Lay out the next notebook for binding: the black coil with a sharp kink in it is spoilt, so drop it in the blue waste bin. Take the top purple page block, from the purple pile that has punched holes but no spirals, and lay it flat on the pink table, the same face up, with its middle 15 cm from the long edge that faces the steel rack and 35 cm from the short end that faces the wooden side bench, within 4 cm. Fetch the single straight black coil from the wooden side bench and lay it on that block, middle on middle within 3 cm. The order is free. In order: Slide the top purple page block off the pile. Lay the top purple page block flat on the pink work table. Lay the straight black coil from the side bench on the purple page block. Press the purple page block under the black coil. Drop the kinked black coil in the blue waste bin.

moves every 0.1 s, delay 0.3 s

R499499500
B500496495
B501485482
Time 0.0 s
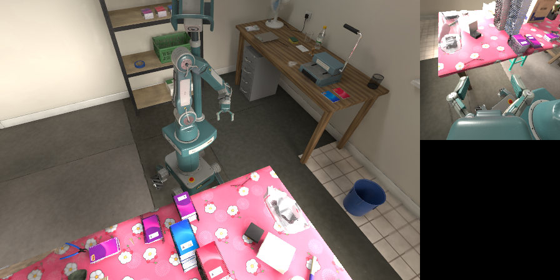C549 R524739492501539408401488494070

B501470466
B501456451
B501447440
B501443434
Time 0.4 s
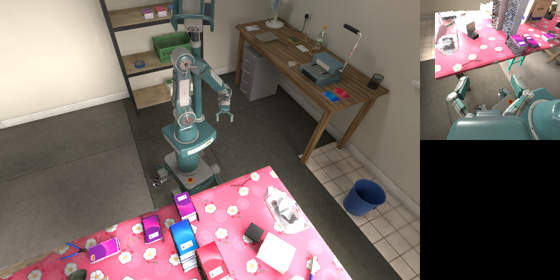C549 R523739490498539408401488497070

B501444434
B500449438
B500457448
B500469461
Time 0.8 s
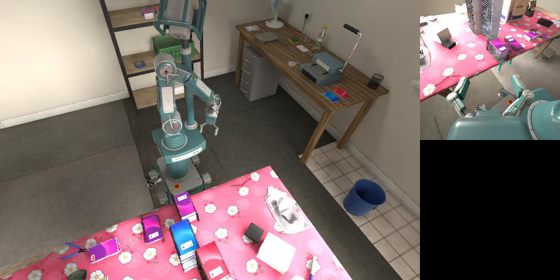C549 R495739463481539410402488516070

B501483477
hold
hold
hold
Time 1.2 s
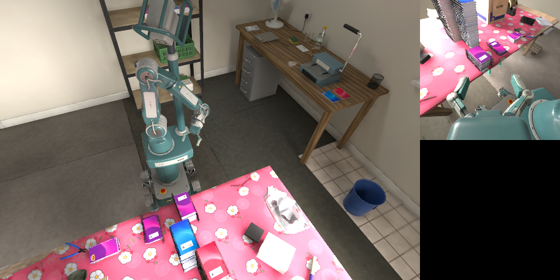C549 R473739448468540414405489530070

hold
hold
R496500494500504501500 B500500500
R494502486500508502500
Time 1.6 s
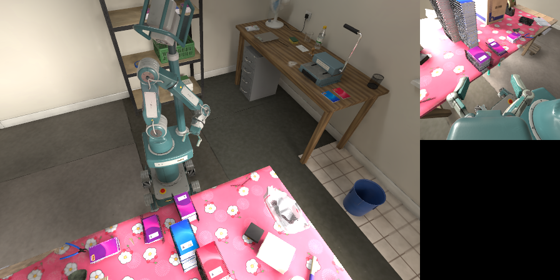C549 R475739448467539414405488530070

R492504478500512502500
R489505473500515502500
R488506470500517502500
R488507469500518502500
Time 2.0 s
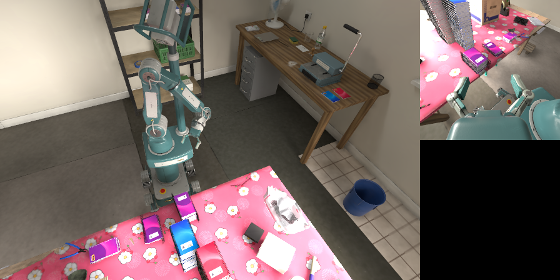C549 R473740444460539417409486538070

R487507468500517502500
R486507466500516500496
R484509462498509493500
R481511459496502486500
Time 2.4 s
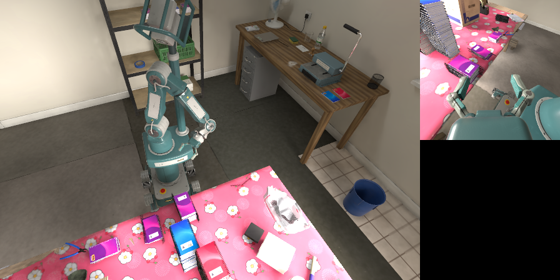C549 R468743432441538428420484557070

R478512458496500483500
R476512457496500482500
R473513457496500483500
R472513459497501483497
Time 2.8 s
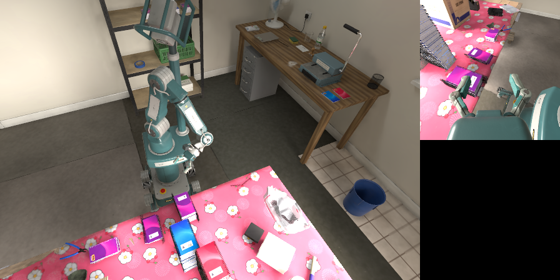C549 R460748414436543437428495569066

R472513459497501483500
R472513459498501483496
R471513460499502484500
R470513461499502484500
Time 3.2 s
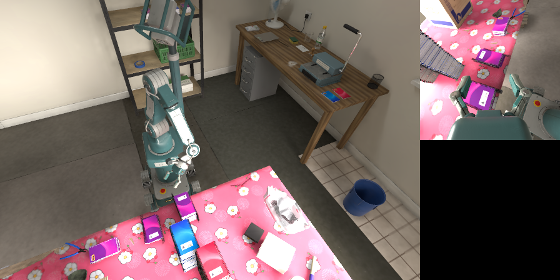C549 R450754397446554435430513570065

R467513463499502484500
R464513466500502485500
R461513469501502485500
R459512473502502485497
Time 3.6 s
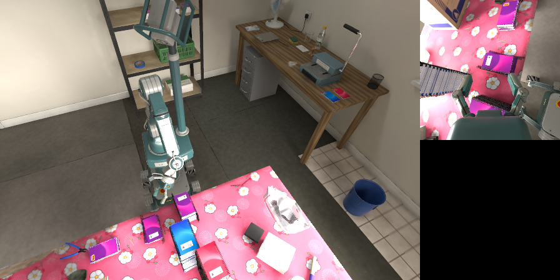C549 R435761377459565436439533572061

R456512475502502485500
R455512476503502485500
R456512477503501486500
R456512476503500487500
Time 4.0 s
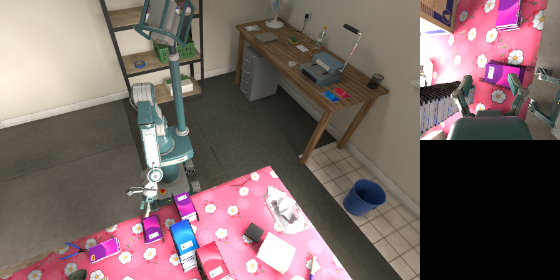C549 R418767365472574438450544575060

R456512476504500488500
R456512476505499488500
R456511476505498489500
R456512477506498491497
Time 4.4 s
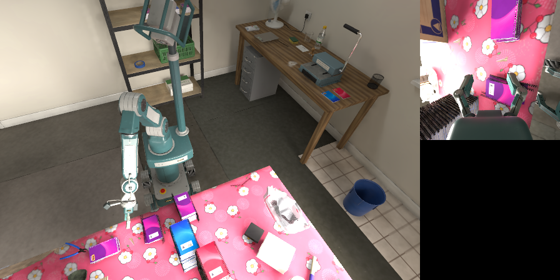C549 R401773356486580442459549577058

R458514477507497492500
R460517478508496493500
R470524484509496495500
R483529490510496496500
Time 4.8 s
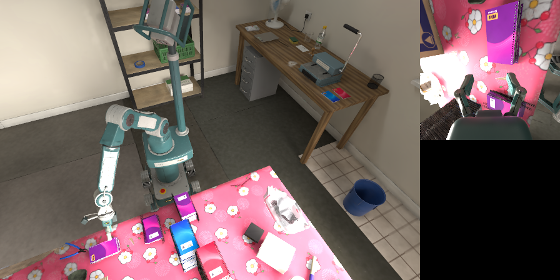C549 R381779345500586449465548580057

R492526495508496497500
R497519498506496498500
R500508499503498499500
R501501500
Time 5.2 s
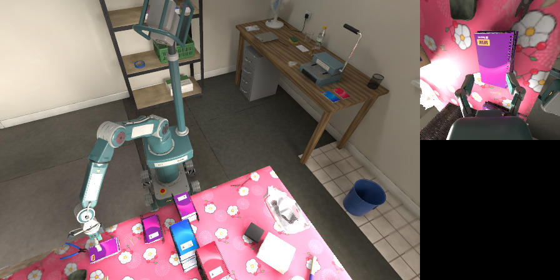C549 R367792338512592463464539585055

hold
hold
hold
hold
R501497501
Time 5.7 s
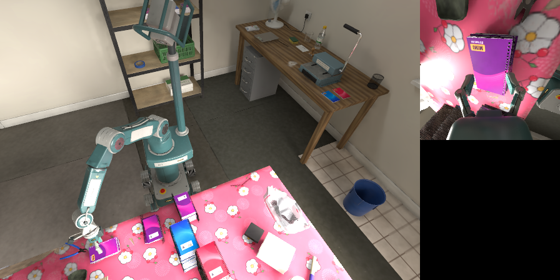C549 R367796337515593468462536585055

R501496502
hold
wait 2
R499498504
R498500508500501500500
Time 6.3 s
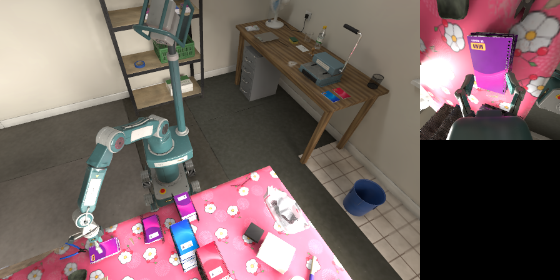C549 R367795337515593467462536585055

R497504510
R497508509500501500500
R498508506500501500500
R500506503
hold
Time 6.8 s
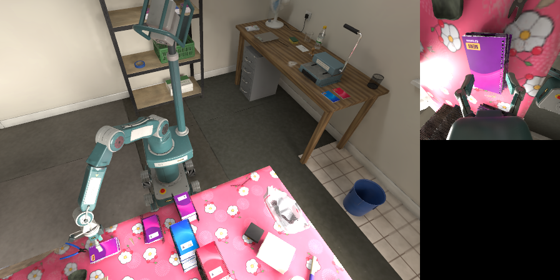C549 R366796340514593467463536586055

hold
hold
R501500501
R501502501
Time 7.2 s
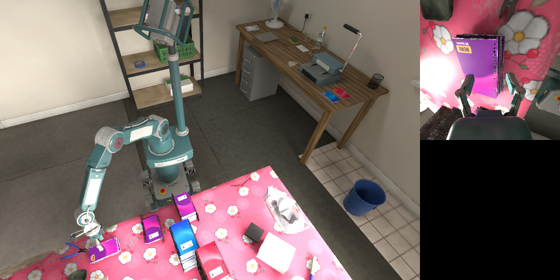C549 R365799341514593467464536586055

R500504501
R500504501
R500504502
R501503501
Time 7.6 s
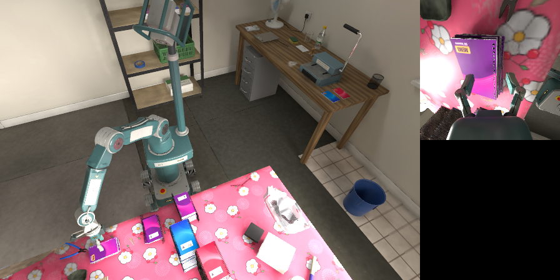C549 R365801341514593467464536586055

R501503501
R501498501
hold
hold
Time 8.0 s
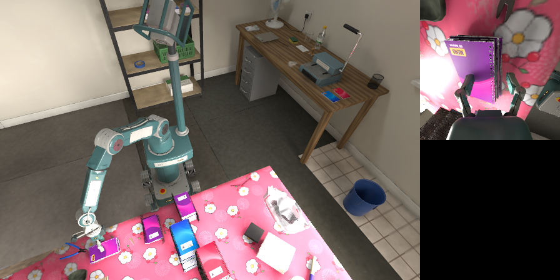C549 R365803341514593467464536586056

hold
hold
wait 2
R499498503
R498498505
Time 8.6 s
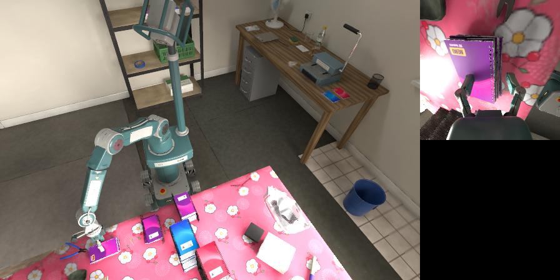C549 R365803341514593467464536586056

R498498507
R497498509
R496498510
R496499511
R497498510
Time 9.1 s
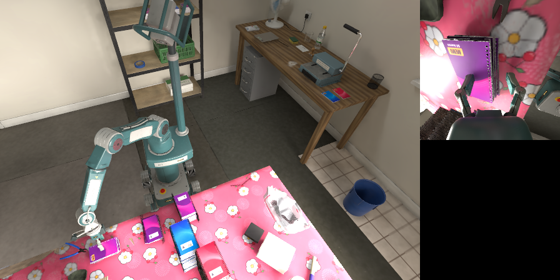C549 R365803343514593467464536586055

R498498508
R499498504
hold
hold
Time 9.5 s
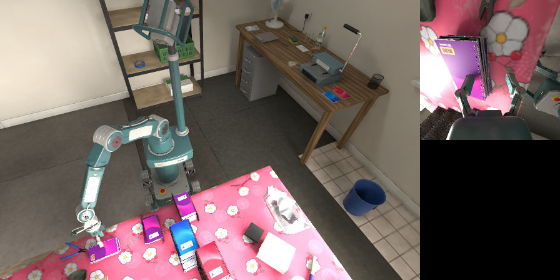C549 R363803347514593467464536586055

R502496498
R504494495
R506494490
R507496487
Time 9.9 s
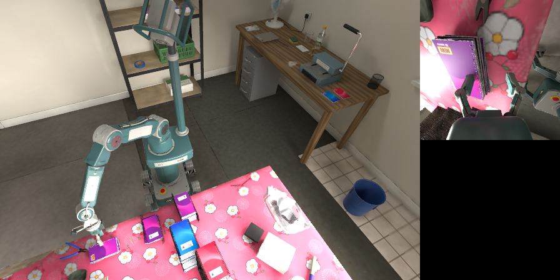C549 R363803348514593467464536586055

R507499489
R505500493
R502500497
hold
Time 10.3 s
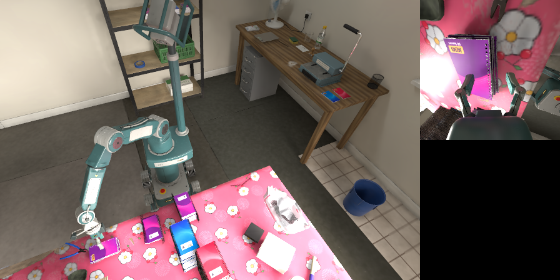C549 R365801343514593467464535586055

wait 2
R501499501
R501501501
R501503501
R500504501
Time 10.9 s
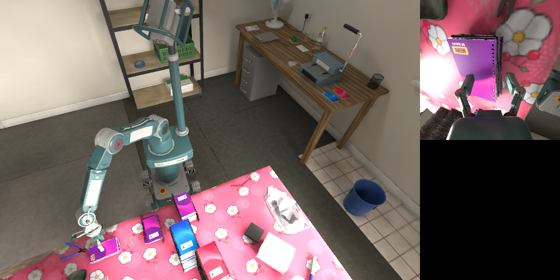C549 R366802341514593467464536586055

R500498501
hold
hold
hold
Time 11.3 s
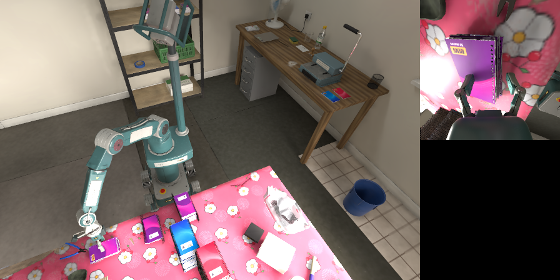C549 R366803341514593467464536586056

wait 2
R501499501
R500500501
R500500503
R499500505
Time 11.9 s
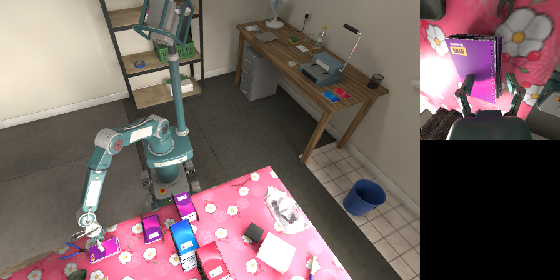C549 R366803341514593467464536586056

R497500508
R496499510
R496499511
R497500511
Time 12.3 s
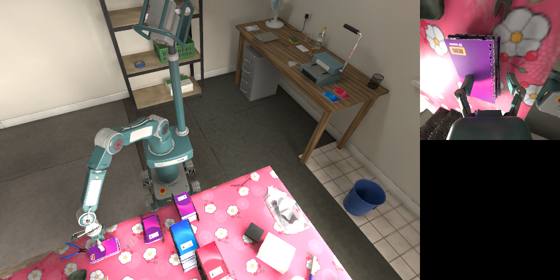C549 R365803342514593467464536586056

R497500510
R497500509
hold
hold
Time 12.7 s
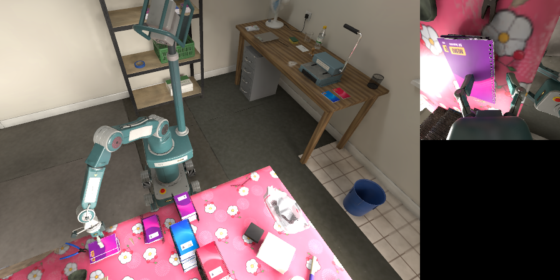C549 R364803346514593467464536586056

hold
R500497502495500498500
R499495503490499495500
R498493503486499494500
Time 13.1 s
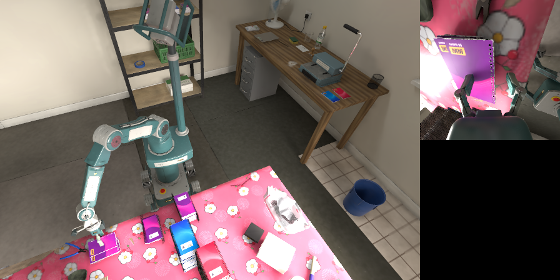C549 R363803348514593467464536586056

R499492503484499493493
R499493503483499492500
R498494503483500492490
R499496502483500492500
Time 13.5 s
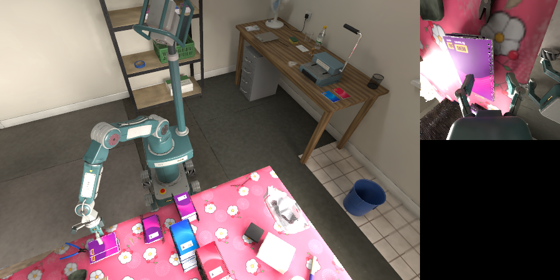C549 R362802348520587455465549580055

R501496500482500492500
R501496497482501492500
R502495495483501493500
R503497496486500494500
